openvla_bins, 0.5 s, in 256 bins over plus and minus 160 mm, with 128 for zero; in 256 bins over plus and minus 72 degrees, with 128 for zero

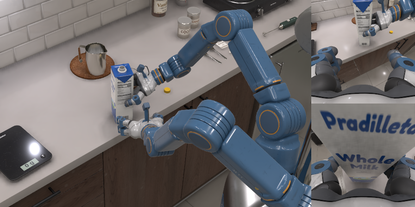R -109 -39 1896, -89 45 2, -31 -63 71, 83, tips 0 -53 116, 15 54 118, -15 52 117. L -55 57 1699, -31 -28 91, 95 -18 27, 100, tips 0 62 116, 15 -61 117, -15 -60 118. Camera 2240, 4 -76 -65

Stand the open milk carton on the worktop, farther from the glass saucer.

128 128 128 128 128 128 150 128 134 128 128 121 128 128 121 128 128 128 128 128 128 128 222 128 128 128 128 128 128 128 128 128
